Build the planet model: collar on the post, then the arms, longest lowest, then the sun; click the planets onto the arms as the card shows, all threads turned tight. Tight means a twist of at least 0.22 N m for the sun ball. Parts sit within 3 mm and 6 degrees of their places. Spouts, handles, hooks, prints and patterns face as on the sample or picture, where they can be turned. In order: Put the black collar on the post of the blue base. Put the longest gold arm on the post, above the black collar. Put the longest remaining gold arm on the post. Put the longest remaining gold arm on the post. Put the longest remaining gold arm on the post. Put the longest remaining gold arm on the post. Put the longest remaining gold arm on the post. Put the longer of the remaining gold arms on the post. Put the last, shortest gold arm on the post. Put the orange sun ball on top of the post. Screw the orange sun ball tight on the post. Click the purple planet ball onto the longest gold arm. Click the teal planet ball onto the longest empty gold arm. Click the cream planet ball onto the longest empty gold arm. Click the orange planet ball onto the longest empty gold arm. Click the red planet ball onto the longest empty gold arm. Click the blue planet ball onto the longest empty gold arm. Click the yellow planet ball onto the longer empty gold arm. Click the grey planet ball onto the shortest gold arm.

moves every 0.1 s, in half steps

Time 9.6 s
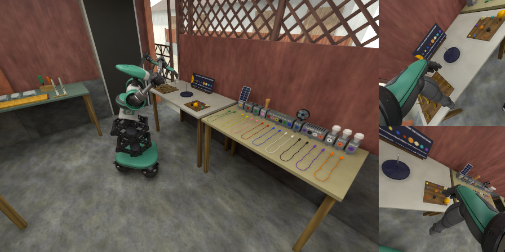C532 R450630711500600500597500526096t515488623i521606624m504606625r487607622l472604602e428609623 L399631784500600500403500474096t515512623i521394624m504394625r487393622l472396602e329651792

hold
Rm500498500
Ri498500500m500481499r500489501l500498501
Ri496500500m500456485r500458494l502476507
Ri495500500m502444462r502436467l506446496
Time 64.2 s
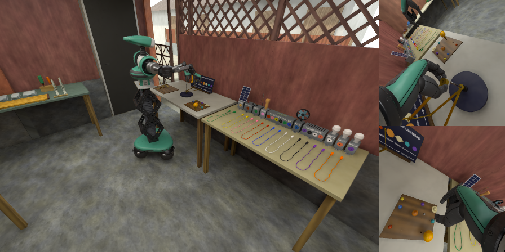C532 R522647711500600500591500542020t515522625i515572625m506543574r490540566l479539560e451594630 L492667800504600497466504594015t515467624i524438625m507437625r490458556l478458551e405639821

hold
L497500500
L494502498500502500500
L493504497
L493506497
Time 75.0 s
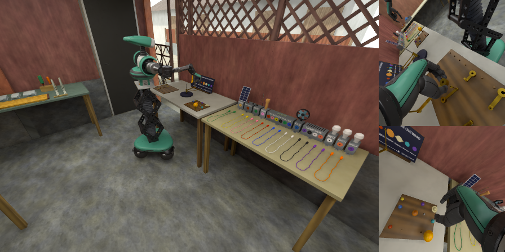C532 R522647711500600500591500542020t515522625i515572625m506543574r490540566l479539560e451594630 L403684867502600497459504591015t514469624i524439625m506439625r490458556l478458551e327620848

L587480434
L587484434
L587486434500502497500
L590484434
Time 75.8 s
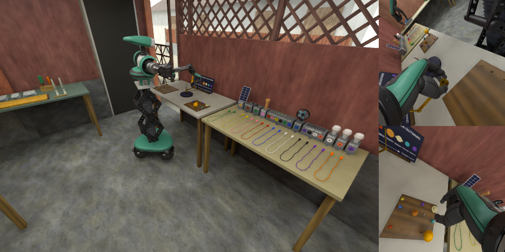C532 R522647711500600500591500542020t515522625i515572625m506543574r490540566l479539560e451594630 L440677839502600496462504593015t514469624i524439625m506439625r490458556l478458551e350632849

L589484435t504477492m500511495r500499500
L587484434500502497500
L587484434
L589482435500502500500
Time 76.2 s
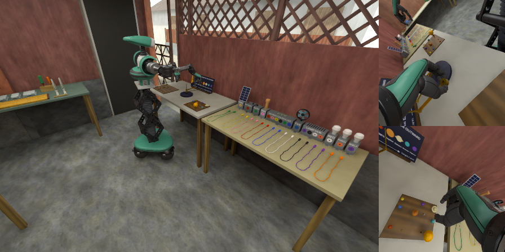C532 R522647711500600500591500542020t515522625i515572625m506543574r490540566l479539560e451594630 L458674826502600496464504593015t515469624i524439625m507439625r490457556l478458551e367638844

L590482434500502500500
L588484433
L588484433500502497500
L587484434
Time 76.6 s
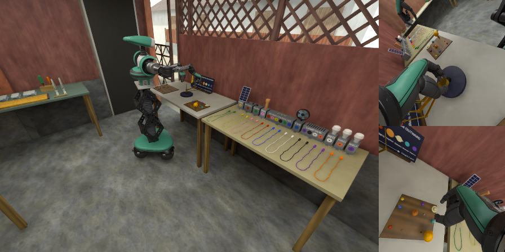C532 R522647711500600500591500542020t515522625i515572625m506543574r490540566l479539560e451594630 L475671814501600496465504594015t515469624i524439625m507439625r490457556l478458551e387638837

L582484440
L574486447501502498500
L557488459
L538492469
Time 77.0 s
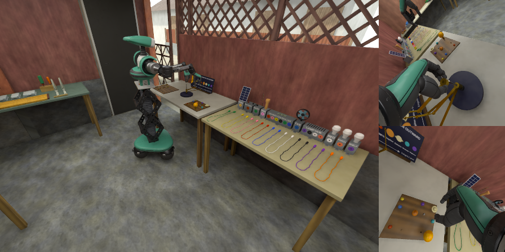C532 R522647711500600500591500542020t515522625i515572625m506543574r490540566l479539560e451594630 L491668801501600497467504594015t515469624i524439625m507439625r490457556l478458551e402634829

L519496487
hold
hold
hold
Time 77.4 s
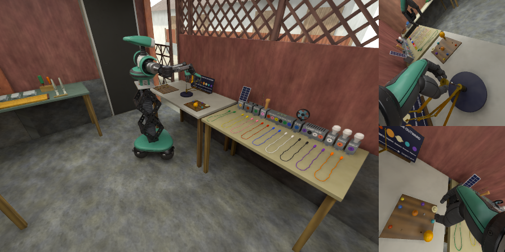C532 R522647711500600500591500542020t515522625i515572625m506543574r490540566l479539560e451594630 L492667800502600497467504594015t515469624i524439625m507439625r490457556l478458551e404633827

hold
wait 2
L498500499
L494502498498500499500t504477491
L491504495
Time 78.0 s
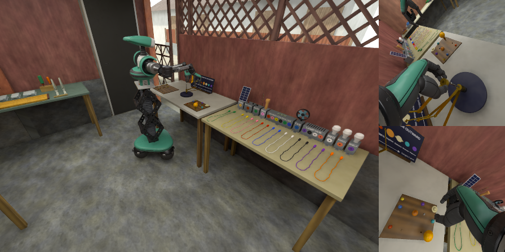C532 R522647711500600500591500542020t515522625i515572625m506543574r490540566l479539560e451594630 L492668800502600496467504594015t515469624i524439625m507439625r490457556l478458551e404634827

L490506497500502497500
L493508497
L494510498
L498510499
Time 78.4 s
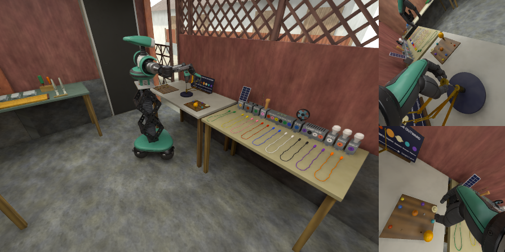C532 R522647711500600500591500542020t515522625i515572625m506543574r490540566l479539560e451594630 L490669799504600496467505594015t516469624i524439625m507439625r490457556l478458551e402636828

L500510500
L500512500
L498512499
L498510499
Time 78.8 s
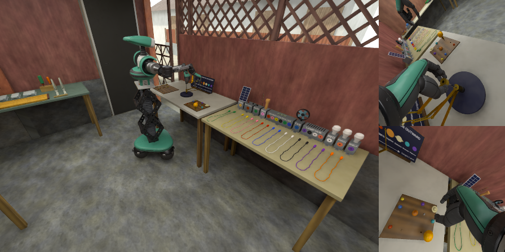C532 R522647711500600500591500542020t515522625i515572625m506543574r490540566l479539560e451594630 L490672799504600496467505594015t516469624i524439625m507439625r490457556l478458551e401636827

L500510500
L500508500
hold
hold
L500500500
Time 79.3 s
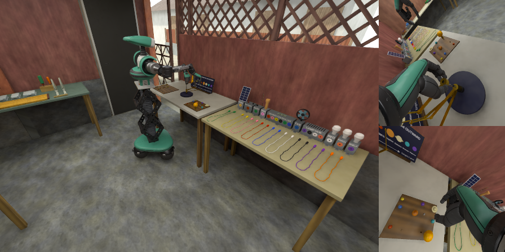C532 R522647711500600500591500542020t515522625i515572625m506543574r490540566l479539560e451594630 L490674799504600496467505594015t516469624i524439626m507439625r490457556l478458551e401637827

Lt503477492m499512494
L500512500t503480493i498511496m499510495
L500534500t502482495i498510497m499509496
L499556502t502484495i498509497m499508496
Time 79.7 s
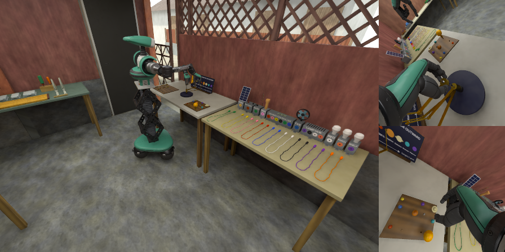C532 R522647711500600500591500542020t515522625i515572625m506543574r490540566l479539560e451594630 L490678799503600496467505594015t516469624i525439626m506439625r490457556l478458551e401638826

L499568502t502485495i498508497
L499564502t502485495m499507497
L499552502t501486496
L500532500t501487496i498508498m500506497
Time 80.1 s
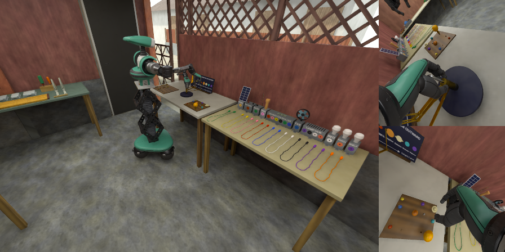C532 R522647711500600500591500542020t515522625i515572625m506543574r490540566l479539560e451594630 L490689799503600496468505594015t516469624i524438625m505439625r490457556l478458551e401640824

L500516500
L499504502i499507498
hold
hold
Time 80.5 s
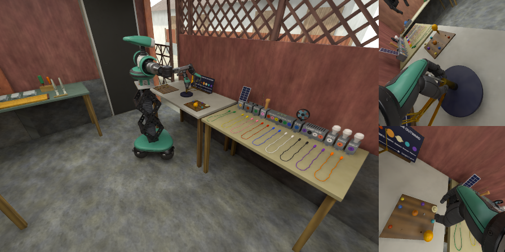C532 R522647711500600500591500542020t515522625i515572625m506543574r490540566l479539560e451594630 L490691799504600496468505594015t516469624i525438626m506439624r490457556l478458551e401641823

Lt500494498i499504499m500503499
L499500502t500501500i499500500m500500501
Li499499500m500499500
L499498502t500501500i500498500m500498500
L499494502t500502500i500498500m500498499
L500486500t500503500i500497500m500497500
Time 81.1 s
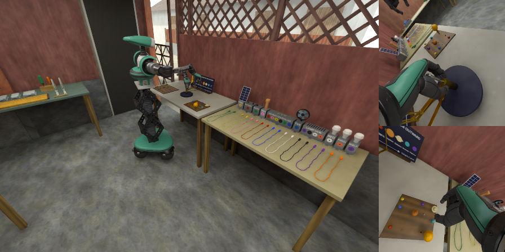C532 R522647711500600500591500542020t515522625i515572625m506543574r490540566l479539560e451594630 L490690799504600496467505594021t515472624i524435626m506436625r490457556l478458551e401641823

L500464500t500504500i500495500m500495500r500502503l500502503
L500440500r500503504l500501503e500482518
L499416502r500501505l501502506
L495400506500498500500r500500503l501501503
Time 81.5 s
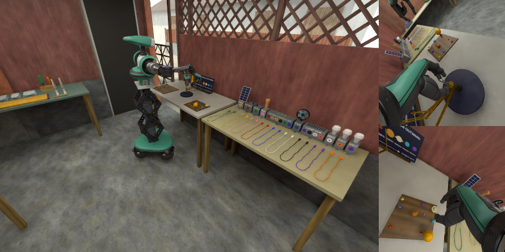C532 R522647711500600500591500542020t515522625i515572625m506543574r490540566l479539560e451594630 L490677800504600496467505594029t515475624i524431626m506431625r490459561l478460555e401638827

L481400523499492502500r500500502
L466412545499486502500r500500502l500500502
L449448566499480502500r500500502
L439482582499476502500r500500502
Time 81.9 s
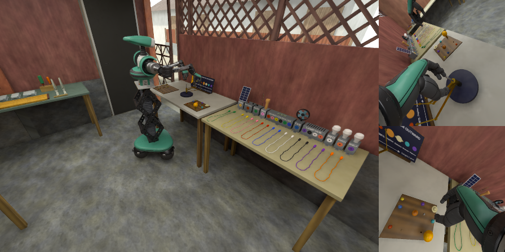C532 R522647711500600500591500542020t515522625i515572625m506543574r490540566l479539560e451594630 L484662808504600496459505591029t515475624i524431626m506431625r490459563l478460557e394635835

L432512589499474502500r500500502l500500502
L434526588499474502500r500500502
L435534586499474502500r500500502
L436536585499474502500l501501501
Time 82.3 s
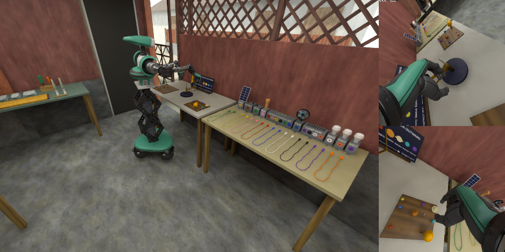C532 R522647711500600500591500542020t515522625i515572625m506543574r490540566l479539560e451594630 L469668829504600496440506580029t515475624i524431626m506431625r490459565l478460559e376638842

L435536586499474502500
L437536588499474502500
L437534588500474500500
L436534585500474500500
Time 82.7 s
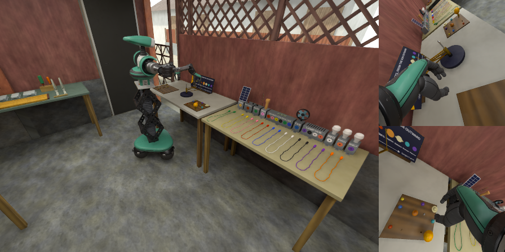C532 R522647711500600500591500542020t515522625i515572625m506543574r490540566l479539560e451594630 L457674844505600496428506569029t515475624i524431626m506431625r490459566l479461560e359637846

L436534585499474502500
L437536588500474503500e440478508
L437536588500474503500
L437534588500474500500
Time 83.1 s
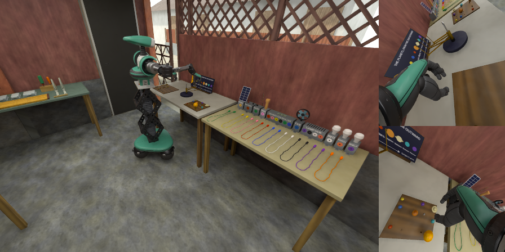C532 R522647711500600500591500542020t515522625i515572625m506543574r490540566l479539560e451594630 L442683864505600496415506552029t515475624i524431626m506431625r490459566l479461560e346633848

L436534585500474500500
L437534588500474500500
L437534588499474502500
L437536588499474502500
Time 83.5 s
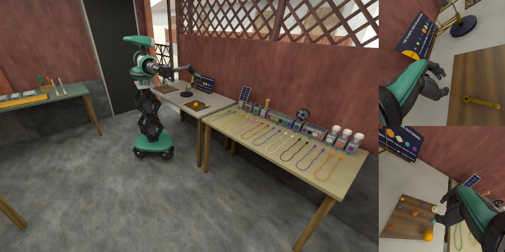C532 R522647711500600500591500542020t515522625i515572625m506543574r490540566l479539560e451594630 L429690883506600496407507535029t515475624i524431626m506431625r490459566l479461560e339631847

L437536588500474503500
L438534586502474501500
L442532581502474501500
L446528572502478501500
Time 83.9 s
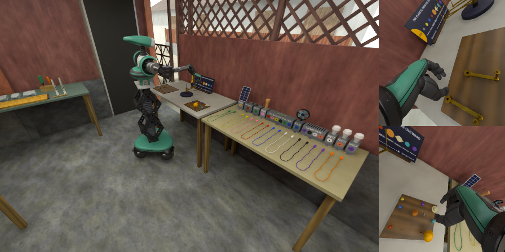C532 R522647711500600500591500542020t515522625i515572625m506543574r490540566l479539560e451594630 L416697900505600496402506517029t515475624i524431626m506431625r490459566l479461560e339632846

L459522557502484501500
L471514539502488501500
L486508520
hold
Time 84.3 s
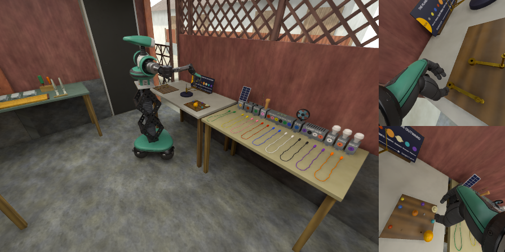C532 R522647711500600500591500542020t515522625i515572625m506543574r490540566l479539560e451594630 L411700906505600497401506510029t515475624i524431626m506431625r490459566l479461560e341633846

L500500500500500500500
hold
hold
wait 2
L499524502500508500500
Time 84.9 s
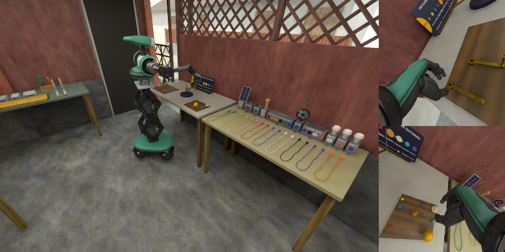C532 R522647711500600500591500542020t515522625i515572625m506543574r490540566l479539560e451594630 L411700907505600497401506511029t515475624i524431626m506431625r490459566l479461560e341633846

L497546503500514500500
L500554500499512502500
L500544500
L499526502502502501500
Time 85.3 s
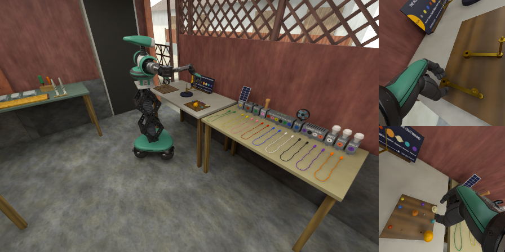C532 R522647711500600500591500542020t515522625i515572625m506543574r490540566l479539560e451594630 L411711906505600495402505517029t515475624i524431626m506431625r490459566l479461560e350635846

hold
hold
Lt499499500i499505499m500502500
L500500500t499493500i499510499m500508500
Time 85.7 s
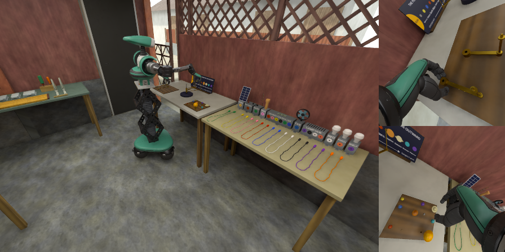C532 R522647711500600500591500542020t515522625i515572625m506543574r490540566l479539560e451594630 L411711907505600496402505518028t515475624i524432626m506432625r490459566l479461560e351636846

Lt500490501i500511500m500511501
Lt500490500i500504500m500507500
Lt500502500i500499500m500502500
Lt501492497i499504498m500503497r500500499l500500499
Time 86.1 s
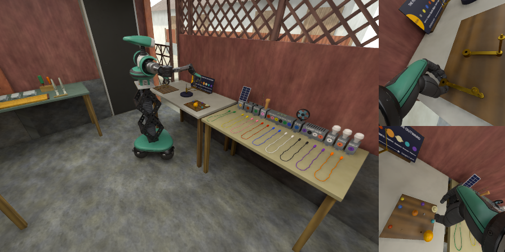C532 R522647711500600500591500542020t515522625i515572625m506543574r490540566l479539560e451594630 L411711907504600496402505518018t515471625i524437626m506438626r490459566l479461560e351636846

Lt501484494i498510497m500508496r500500497l500500497
Lt502477492i498513496m500510495l501500497
Lr500500497
Lm499510496r500500497l501499497
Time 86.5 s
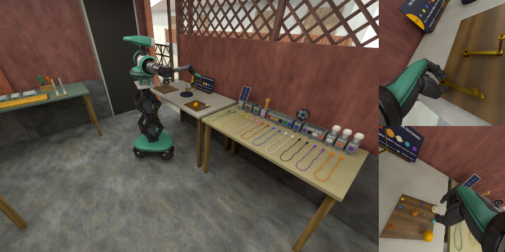C532 R522647711500600500591500542020t515522625i515572625m506543574r490540566l479539560e451594630 L411711907504600496402505518015t515469624i524439625m506439625r490460562l479461557e351636846

hold
Lr500500497
Lr500499497l500500498
L500494500
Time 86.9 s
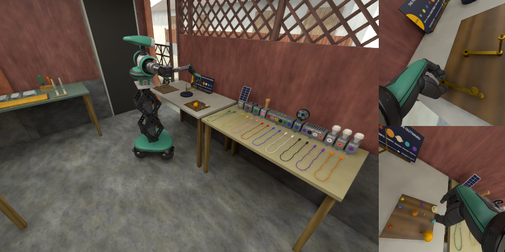C532 R522647711500600500591500542020t515522625i515572625m506543574r490540566l479539560e451594630 L411711907504600496402505518015t515469624i524440625m505440625r490459559l479460554e351636846

L501472498499500502500r500499497l500500498
L503444497496500505500
L510420488497496503500e446468513
L520414470499490502500r499499499l500499499
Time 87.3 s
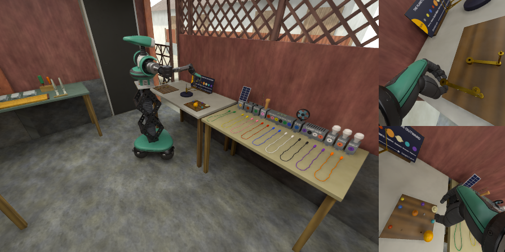C532 R522647711500600500591500542020t515522625i515572625m506543574r490540566l479539560e451594630 L411701906503600495401503517015t515469624i524439625m505440625r490459557l479460552e344632848

L539432439497482500500
L555454416498474499500
L564470402498468499500
L565472401498466499500r500499499l500499499
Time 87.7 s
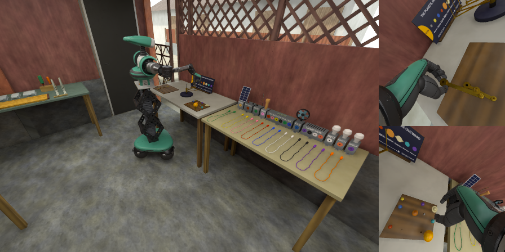C532 R522647711500600500591500542020t515522625i515572625m506543574r490540566l479539560e451594630 L422689889503600496400503496015t515469624i524440625m505440625r490458556l478459551e330626847

L565472401497468497500
L564472400497468497500
L562472401498468499500
L561472403498466499500
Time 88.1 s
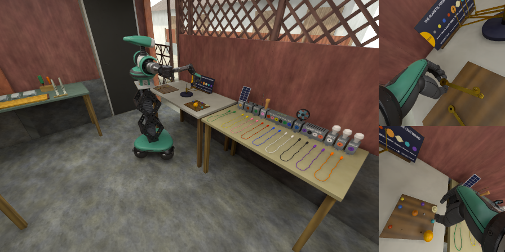C532 R522647711500600500591500542020t515522625i515572625m506543574r490540566l479539560e451594630 L435684869504600497404503474015t515469624i524440625m505440625r490457556l478458551e328621848

L560472407498466499500e530550488
L562472408498466499500
L562472408498466499500
L562472408498466499500
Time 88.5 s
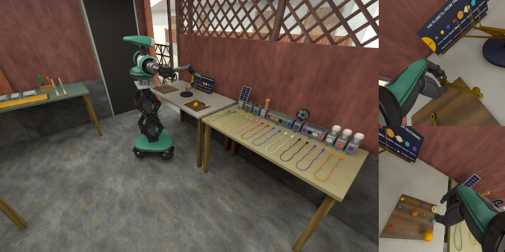C532 R522647711500600500591500542020t515522625i515572625m506543574r490540566l479539560e451594630 L448678850505600497413503451015t515469624i524440625m505440625r490457556l478458551e337634845

L562472408500466500500
L562472408500466500500
L562474408500466500500
L562474408500466500500
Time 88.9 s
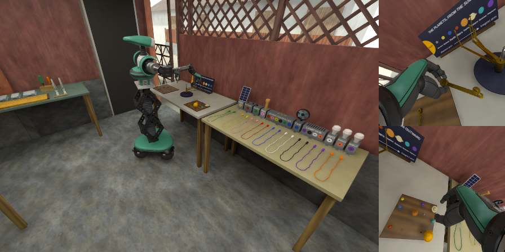C532 R522647711500600500591500542020t515522625i515572625m506543574r490540566l479539560e451594630 L462672831506600498427503432015t515469624i524440625m505440625r490457556l478458551e357648836

L562472408500466500500
L562472408500466500500
L563472407500468500500
L563476410500468500500e614496430
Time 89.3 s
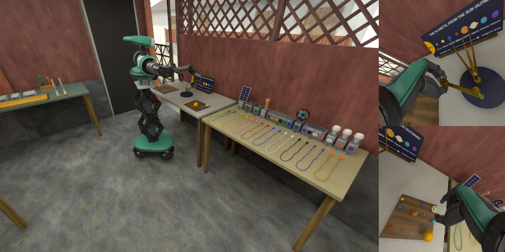C532 R522647711500600500591500542020t515522625i515572625m506543574r490540566l479539560e451594630 L475666811507600499445503416015t515469624i524440625m505440625r490457556l478458551e381654823

L560486417500472500500
L557500430500478500500
L546514453500488500500
L533522475
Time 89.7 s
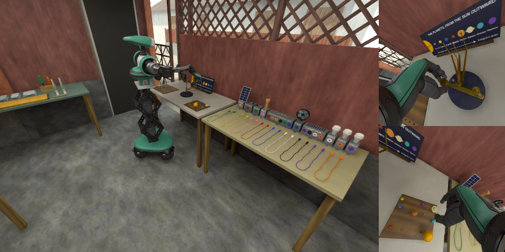C532 R522647711500600500591500542020t515522625i515572625m506543574r490540566l479539560e451594630 L485666799506600501457503410015t515469624i524439625m505440625r490457556l478458551e398651810

L516518493
hold
hold
hold
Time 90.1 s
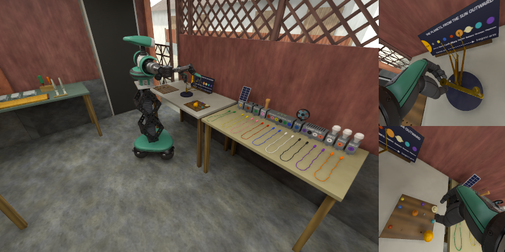C532 R522647711500600500591500542020t515522625i515572625m506543574r490540566l479539560e451594630 L487669798506600501457503410015t515469624i524439625m505440625r490457556l478458551e399651809

Li498512496
hold
hold
L502500501
L506500502
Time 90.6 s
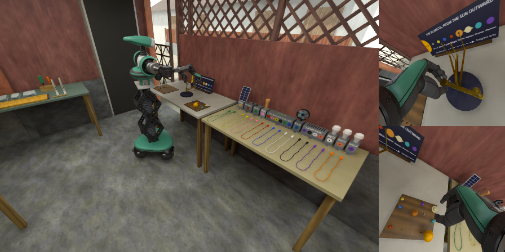C532 R522647711500600500591500542020t515522625i515572625m506543574r490540566l479539560e451594630 L487669798507600501457503410015t515469624i524440625m505440625r490457556l478458551e399651809

L509500502502500501500
L510500503
L510502503502498501500
L510502503503498500500
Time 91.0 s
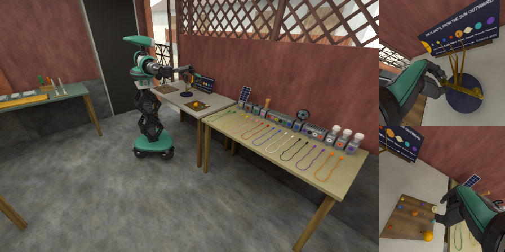C532 R522647711500600500591500542020t515522625i515572625m506543574r490540566l479539560e451594630 L489669799506600502457504410015t515469624i524440625m505440625r490457556l478458551e400650808

L507502501
L504506501
L502508501
L500510500i497513495
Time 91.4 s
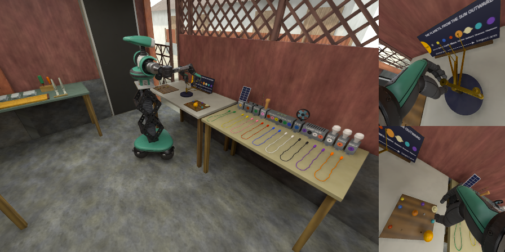C532 R522647711500600500591500542020t515522625i515572625m506543574r490540566l479539560e451594630 L490670799506600503458505410015t515469624i524440625m505440625r490457556l478458551e401650807

L500510500
L500510500
L500510500
L500510500
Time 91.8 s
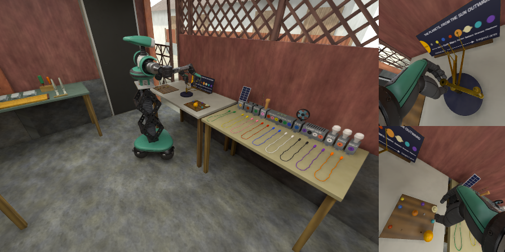C532 R522647711500600500591500542020t515522625i515572625m506543574r490540566l479539560e451594630 L490673799506600503457505410015t515469624i523440625m505440625r490457556l478458551e400651807

L498508499
L498504499
hold
hold
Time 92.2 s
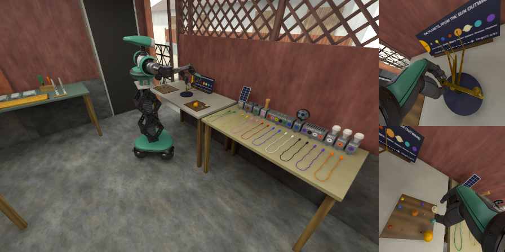C532 R522647711500600500591500542020t515522625i515572625m506543574r490540566l479539560e451594630 L490673799506600503457505410015t515469624i523440625m505440625r490457556l478458551e400651807

L500520500t502481494i498511496m501508497
L500540500t502483495i498510496m501507497
L498554499t502485496m501506498
L498554499t502486496i499509497e489508501
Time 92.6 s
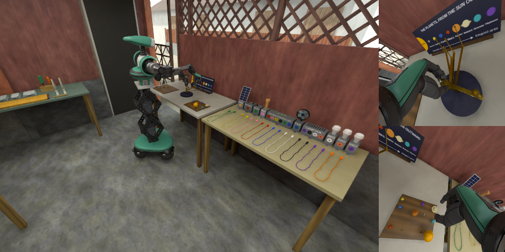C532 R522647711500600500591500542020t515522625i515572625m506543574r490540566l479539560e451594630 L490682799506600503457505410015t515470624i523439625m507439625r490457556l478458551e398652806

L498546499t502486496m500506498
L500534500t502487496
L500518500
Lt502488497m499505498
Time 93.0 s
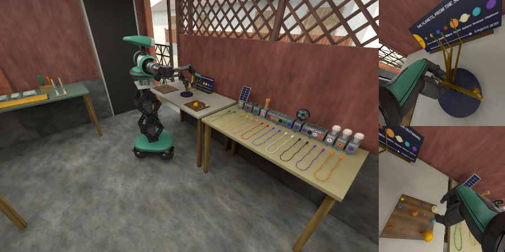C532 R522647711500600500591500542020t515522625i515572625m506543574r490540566l479539560e451594630 L490687799506600503457505410016t515470624i524440625m507439625r490457556l478458551e397653807

hold
hold
Lt501494499i499504499m500503499
L498502499t500499500i500499500m501500500
L498500499t500501500m501499500
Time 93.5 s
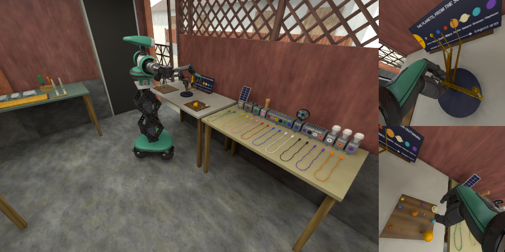C532 R522647711500600500591500542020t515522625i515572625m506543574r490540566l479539560e451594630 L490687799506600503457505410016t515470624i524439625m506439625r490457556l478458551e397653807

L500498500t500502500i500498500m500498500
L500494500t500502500i500498500m500498500
L500486500t500503500i500498500m500497500
L500464500500504500500t500504500i500495500m500494500r500501504l500501503
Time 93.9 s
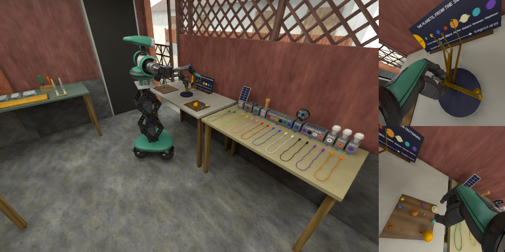C532 R522647711500600500591500542020t515522625i515572625m506543574r490540566l479539560e451594630 L490686799506600503457505410022t515473624i524436626m507436626r490457556l478458551e397653807

L496448505500510500500t500502500
L477460525500522500500m500497500r500502507l501502506
L455486549500532500500r500500504l501501504
L437506568499538502500r500499504l500500503
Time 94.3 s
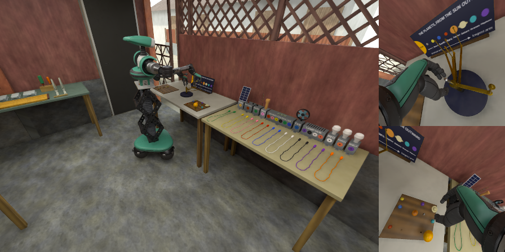C532 R522647711500600500591500542020t515522625i515572625m506543574r490540566l479539560e451594630 L486679804506600502445505416028t514475624i524432626m507431626r490459562l478460556e391654814

L431516575499540502500r500500502l500500502e395498588
L428520578500540500500r500500502
L428520578500540500500
L428520576500540500500r500501501l501500501
